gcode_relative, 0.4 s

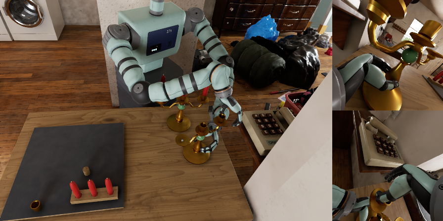R 609 -40 186, 0 0 -100, 98 18 0, 41, tips 17 13 102, 17 66 106, 4 66 105. L 582 -141 53, -15 -96 -26, -99 15 1, 31, tips 14 -14 104, 18 -57 105, 4 -59 105. Base. Camera 884 -623 790, -53 47 -71, 61 79 7

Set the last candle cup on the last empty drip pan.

T1 G91 G1 X-1.8 Y8.8 Z1.8 A-0.2 B0.1 C6.8 S45.9
T1 M100 (thumb) -0.2 1.9 0.7
T2 G91 G1 X0.1 Y-0.9 Z-0.2 A0.0 B0.0 C0.0 S16.7
T2 M100 (thumb) -1.1 -0.1 0.2
T2 M100 (middle) -0.2 1.1 0.3
